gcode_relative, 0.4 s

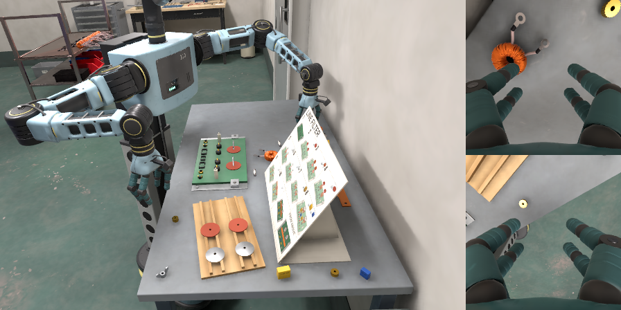R 301 -402 151, 0 0 -100, -3 -100 0, 56, tips 19 -36 130, 19 36 131, -19 36 131, -19 -36 131. L 516 335 68, -1 0 -100, -22 -97 0, 59, tips 19 38 131, 19 -37 131, -19 -38 131, -19 38 131. Base. Camera 882 -922 713, -44 73 -53, 87 48 -6

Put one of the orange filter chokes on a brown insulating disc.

T1 G91 G1 X0.0 Y0.0 Z0.0 A0.0 B0.0 C0.0 S56.4
T2 G91 G1 X18.1 Y40.2 Z-1.3 A-0.3 B0.3 C-26.0 S59.6
